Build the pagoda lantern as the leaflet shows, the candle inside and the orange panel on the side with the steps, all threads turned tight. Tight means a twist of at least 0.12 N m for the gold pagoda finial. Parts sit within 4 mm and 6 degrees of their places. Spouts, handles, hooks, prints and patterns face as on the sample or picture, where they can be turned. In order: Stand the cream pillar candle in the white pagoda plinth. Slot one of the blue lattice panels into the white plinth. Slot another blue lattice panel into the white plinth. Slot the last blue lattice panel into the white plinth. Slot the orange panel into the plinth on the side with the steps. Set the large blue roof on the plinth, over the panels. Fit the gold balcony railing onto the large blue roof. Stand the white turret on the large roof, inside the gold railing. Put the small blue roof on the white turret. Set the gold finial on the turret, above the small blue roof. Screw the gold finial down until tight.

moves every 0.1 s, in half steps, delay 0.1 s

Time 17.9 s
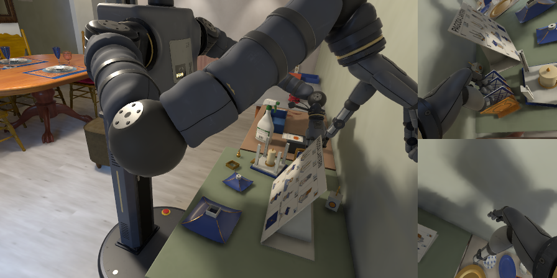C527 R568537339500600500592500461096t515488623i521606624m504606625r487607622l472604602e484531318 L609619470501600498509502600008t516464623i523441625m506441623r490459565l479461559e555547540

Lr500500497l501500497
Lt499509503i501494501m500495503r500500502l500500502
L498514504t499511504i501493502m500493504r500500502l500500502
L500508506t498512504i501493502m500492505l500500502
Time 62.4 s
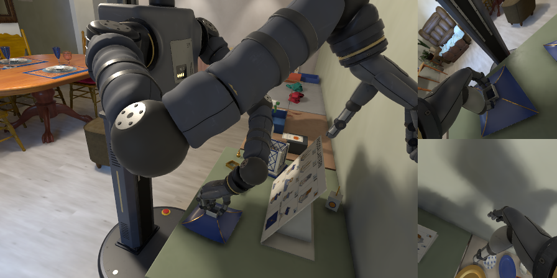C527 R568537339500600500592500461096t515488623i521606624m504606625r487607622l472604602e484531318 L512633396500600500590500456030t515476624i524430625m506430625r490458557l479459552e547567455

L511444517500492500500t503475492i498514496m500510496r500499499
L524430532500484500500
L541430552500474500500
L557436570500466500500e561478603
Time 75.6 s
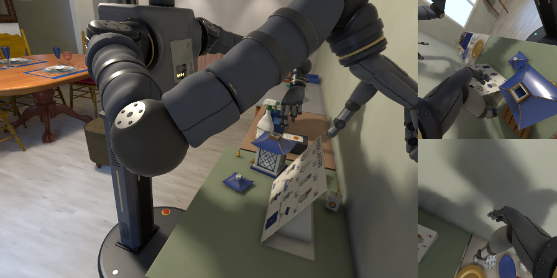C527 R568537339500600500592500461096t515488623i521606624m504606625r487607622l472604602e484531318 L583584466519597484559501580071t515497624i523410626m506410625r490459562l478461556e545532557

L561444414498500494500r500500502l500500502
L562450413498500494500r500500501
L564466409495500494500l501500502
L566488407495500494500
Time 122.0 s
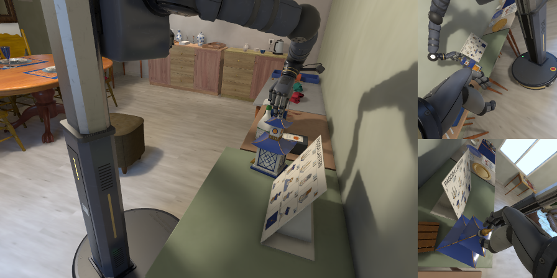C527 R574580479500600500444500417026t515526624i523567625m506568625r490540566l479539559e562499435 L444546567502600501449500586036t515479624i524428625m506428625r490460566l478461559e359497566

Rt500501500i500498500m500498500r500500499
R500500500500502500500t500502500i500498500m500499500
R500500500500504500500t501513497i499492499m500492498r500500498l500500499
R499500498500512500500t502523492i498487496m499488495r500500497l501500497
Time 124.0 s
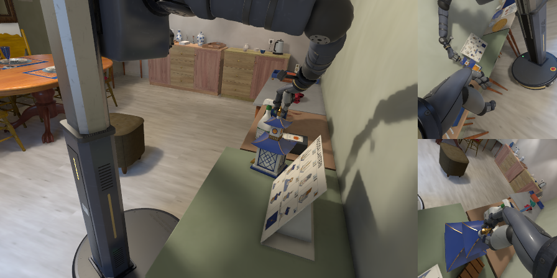C527 R574580478500600501479499598008t514535624i525560625m506557624r490542556l478542551e559494390 L444546567502600501449500586036t515479624i524428625m506428625r490460566l478461559e359496566

R500504500502544499500
R500504500502540499500e502482499
R500504500500540500500
R498504501500540500500
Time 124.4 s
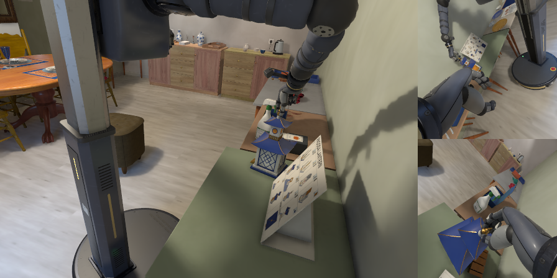C527 R575580478500600501514499599008t516535623i524561625m506557624r490543555l478542551e559491387 L444546567502600501449500586036t515479624i524428625m506428625r490460566l478461559e359497566

R500504500500544500500
R499504498500550500500
R499504498500560500500
R499504498500578500500
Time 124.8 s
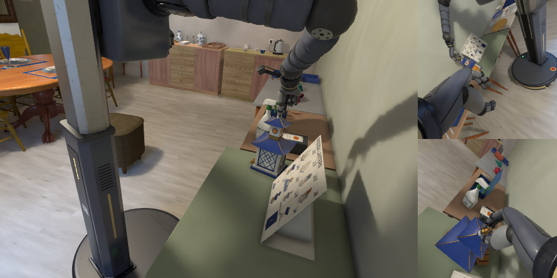C527 R574580478500600501545499589008t516535623i524561625m506557624r490543555l478542551e558493386 L444546567502600501449500586036t515479624i524428625m506428625r490460566l478461559e359497566

R497504500500594500500e512528539
R496504501499606498500
R496504501497612500500
R496504501498616501500e518540598
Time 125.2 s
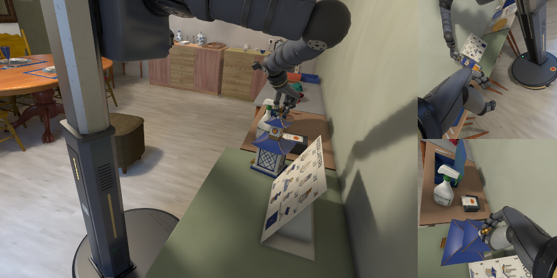C527 R574580478501600501590499543009t516535623i523561625m506557624r490543555l478542551e560499393 L444546567502600501449500586036t515479624i524428625m506428625r490460566l478461559e359497566

R498506501498618501500
R498506501498604501500
R498506501498582501500
R498506501498550501500
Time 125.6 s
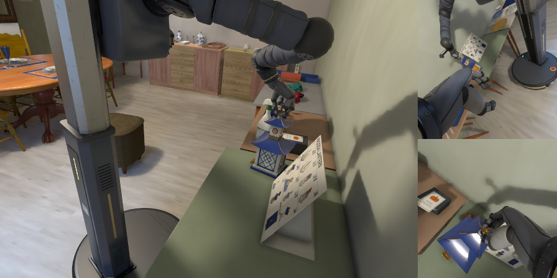C527 R574580478501600501593500463008t516535623i523561625m506557624r490543555l478542551e562507411 L444546567502600501449500586036t515479624i524428625m506428625r490460566l478461559e359497566

R500506500498520501500
hold
Rt503524490i497483493m499493497
Rt503522491i498484494
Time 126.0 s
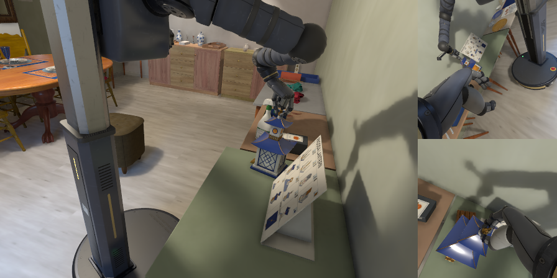C527 R574580478501600501583500444008t516535623i523561625m506557624r490543555l478542551e561510416 L443546567502600501449500586036t515479624i524428625m506428625r490460566l478461559e359497566

R500504500t501510497i499493498m500497499
R500504500498498501500t501500500i500501500m501500500
R501502502498490501500t500498500i499502500m501502500e503490497
R501502502500478500500t500498500i500503500m500503500
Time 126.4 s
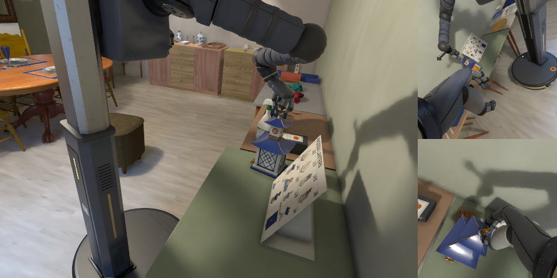C527 R574580478500600500583500444010t516534624i524562625m506557624r490543555l478542551e561510416 L444546567502600501449500586036t515479624i524428625m506428625r490460566l478461559e359497566

R500500500500462500500t500497500i500504500m500504500
R498498501500446500500t500494500i500506500m500509501r500499502l500499501
R500496500499424498500i500504500m500510501r500498506l500498505
R500496500499402498500i500501500m500508501r500498504l500499504e496462424
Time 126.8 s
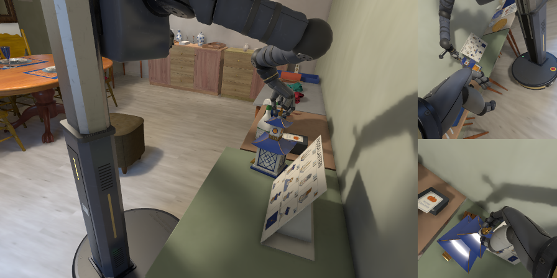C527 R574580479500600500596500474022t516529624i523568625m506564624r490543557l478541551e562507411 L444546567502600501449500586036t515479624i524428625m506428625r490460566l478461559e359497566

R502496499502392499500t499498501m500502501r500497504l500500504
R502496499502388499500r500498504l501499504
R502498499502388499500l501499504
R503498500503390500500l501499503e483462443
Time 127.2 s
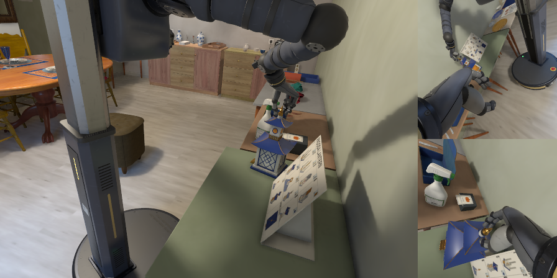C527 R574580478501600500586499550027t515526625i524568625m506568625r490539563l478539557e560500394 L444546567502600501449500586036t515479624i524428625m506428625r490460566l478461559e359497566

R504500502501406502500r500500502
R504498502500426500500
R501500502500442500500r500501501e505474506
R501500502503452500500r500501501
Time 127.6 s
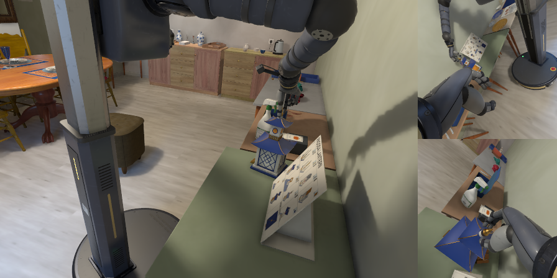C527 R575580479501600500540500592027t515525625i524568625m506568625r490539565l479539559e558493386 L444546567502600501449500586036t515479624i524428625m506428625r490460566l478461559e359497566

R500498500502456499500
R499500498500458500500
R500500500498460501500e501508504
R498500501500458500500
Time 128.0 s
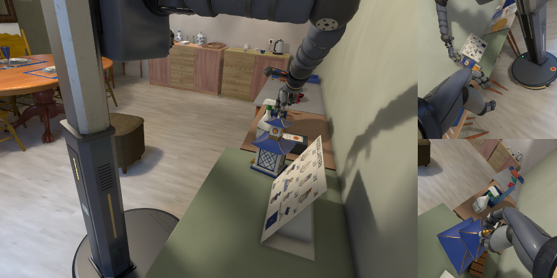C527 R575580479500600501509499600027t515525625i524568625m506568625r490540566l479539559e559488389 L444546567502600501449500586036t515479624i524428625m506428625r490460566l478461559e359497566

R496500498500452500500
R497498500501442502500
R498500501501422502500
R501500502502404499500
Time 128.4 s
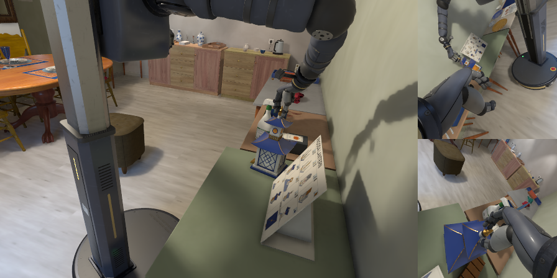C527 R574579479499600501470499596027t515526625i524568625m506568625r490540566l479539559e560493390 L444546567502600501449500586036t515479624i524428625m506428625r490460566l478461559e359497566

R501500502500394500500
R500500500499390498500
R500500500499388498500
R502500499499386498500
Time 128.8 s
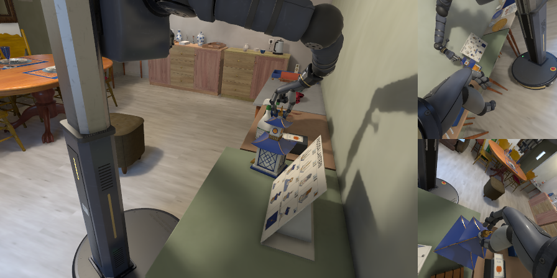C527 R574580479499600501412499547027t515526625i524568625m506568625r490540566l479539559e563500405 L444546567502600501449500586036t515479624i524428625m506428625r490460566l478461559e359497566

R502500499499386498500e504504607
R501500502497386497500
R503500500497386497500e496486588
R502502499497390497500
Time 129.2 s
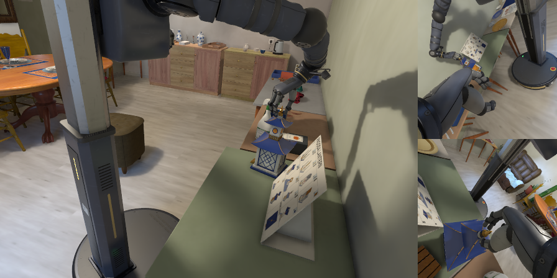C527 R574580479499600501406499467027t515526625i524568625m506568625r490540566l479539559e563501426 L444546567502600501449500586036t515479624i524428625m506428625r490460566l478461559e359497566

R502500499499408496500
R500502497500430497500e498486520
R502500499499460498500
hold
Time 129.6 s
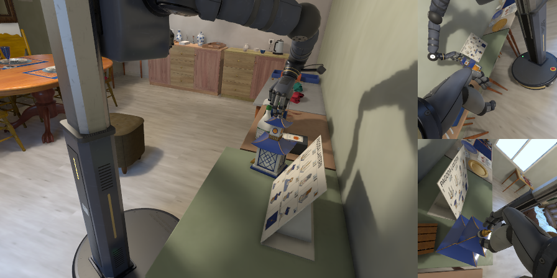C527 R574580479500600501439500421027t515526625i524568625m506568625r490540566l479539559e562499435 L444546567502600501449500586036t515479624i524428625m506428625r490460566l478461559e359497566

hold
hold
R501498502t500506500i500496500m500496500
Ri500495500m500495500
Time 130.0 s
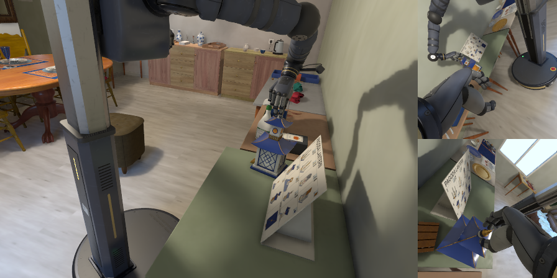C527 R574580479500600500444500417027t515526625i524567625m506568625r490540566l479539559e562498437 L444546567502600501449500586036t515479624i524428625m506428625r490460566l478461559e359497566

R501498502502502499500t500506500i500495500m500495500
Rt500506500i500495500m500495500
R500500500500502500500i500495500m500495500
R499500498500504500500t501508498i500497499m500497499
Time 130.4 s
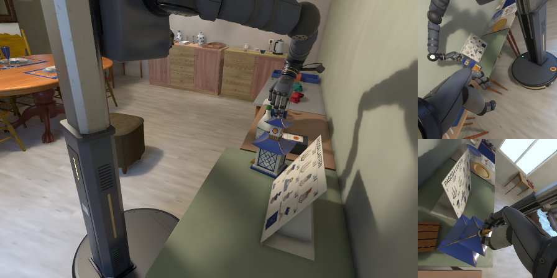C527 R575580479500600500443500418014t515532625i524562626m506561626r490540566l479539559e562498437 L444546567502600501449500586036t515479624i524428625m506428625r490460566l478461559e359497566

R497502497500512500500t502518493i499492497m500494496r500500497l500501498
R499504496500522500500t503524490i498490496m499491495l501500497
R499504496500542500500t503522491i498489496r500500497l501500497
R499506496500560500500t503523490i497487495m499490495r500500497l501500498
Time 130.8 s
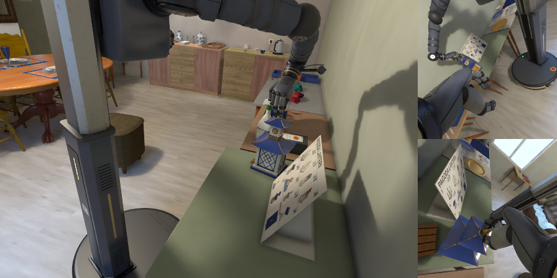C527 R574580479500600500433500426009t515536624i524561625m506560624r490540563l479539557e562499436 L444546567502600501449500586036t515479624i524428625m506428625r490460566l478461559e359497566

R499506496501568502500t503523490r500500497l500500498e504508471
R500504497501570502500r500500497l500500498
R502504499500584500500r500500497l500500498
R500502500500602500500e505502425
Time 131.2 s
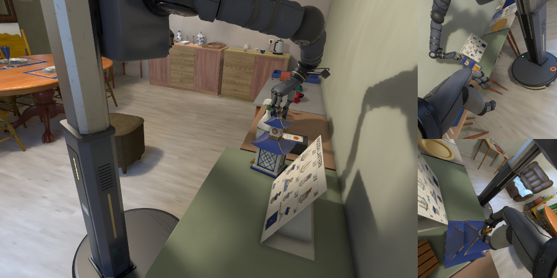C527 R574580478500600500405500468009t515536623i523561625m505560624r490540560l479539554e563500430 L444546567502600501449500586036t515479624i524428625m506428625r490460566l478461559e359497566

R499502498501612502500i498486495r500501498l500501498
R497502497501614502500e496492396
R497502497501614502500
R497502500503614500500r499501499l500501499
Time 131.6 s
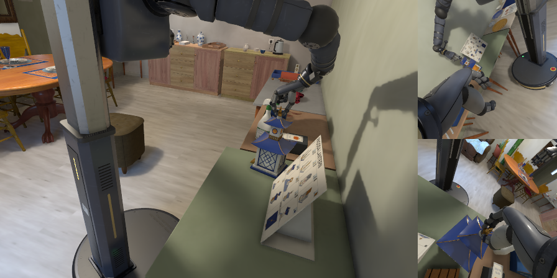C527 R574580478499600499412500547009t514536623i524561625m505560624r491541558l479540552e563500412 L444546567502600501449500586036t515479624i524428625m506428625r490460566l478461559e359497566

R497502500503610500500e481476406
R497502500503604500500
R498502501503588500500r500501499l500501499e487468451
R498502501502570499500
